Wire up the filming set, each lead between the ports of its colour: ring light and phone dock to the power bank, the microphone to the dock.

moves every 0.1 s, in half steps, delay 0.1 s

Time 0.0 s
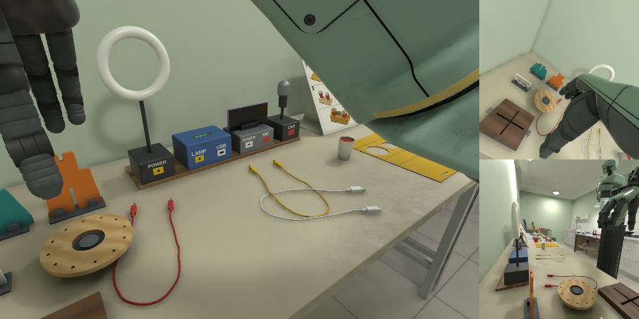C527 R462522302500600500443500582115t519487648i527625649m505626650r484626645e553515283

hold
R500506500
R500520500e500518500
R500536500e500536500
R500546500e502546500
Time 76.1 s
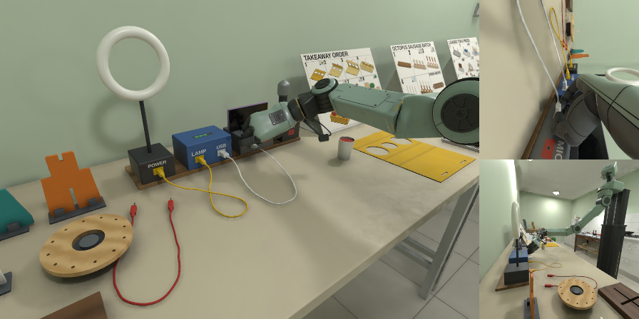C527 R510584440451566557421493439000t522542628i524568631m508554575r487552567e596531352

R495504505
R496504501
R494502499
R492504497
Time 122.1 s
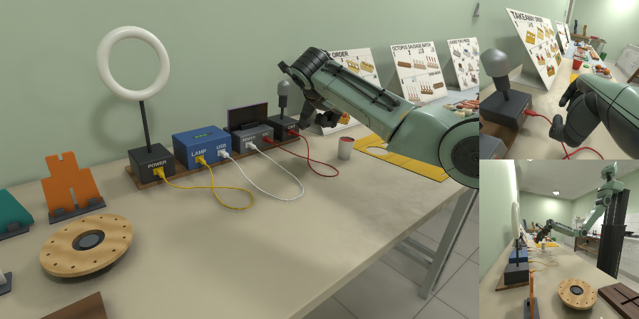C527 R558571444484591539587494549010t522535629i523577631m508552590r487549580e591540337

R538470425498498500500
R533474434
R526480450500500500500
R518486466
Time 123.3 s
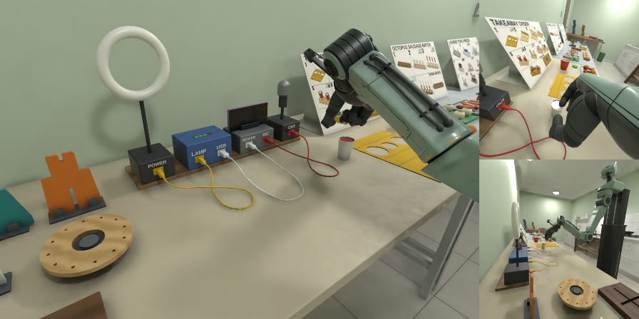C527 R568563425483591538586495550010t522535629i523577631m508552590r487549580e600550322

hold
hold
hold
hold
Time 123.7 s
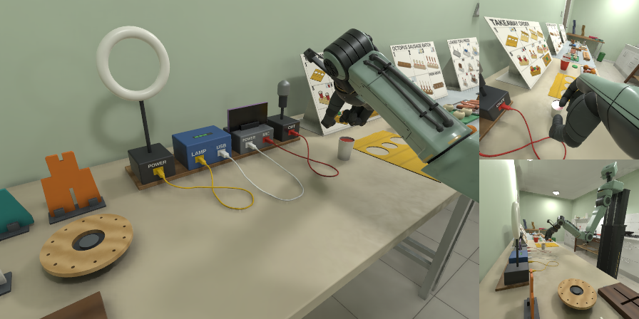C527 R568563425483591538586495550010t522535629i523577631m508552590r487549580e600550322

done
